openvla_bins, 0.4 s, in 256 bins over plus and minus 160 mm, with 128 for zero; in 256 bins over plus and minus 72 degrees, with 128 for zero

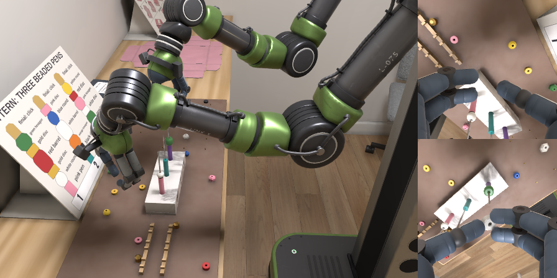R -97 -68 914, 0 82 57, 62 -45 65, 5, tips 0 -11 129, 12 11 130, -12 10 130. L -188 86 810, 1 82 57, -72 -39 57, 19, tips 0 19 130, 12 -18 131, -12 -17 131. Base. Camera 666, 0 -82 -57

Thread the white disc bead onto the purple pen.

128 128 128 128 129 128 6 128 128 128 128 128 128 128 128 128 128 128 128 128 128 128 39 128 128 128 128 128 128 128 128 128 128 128 128
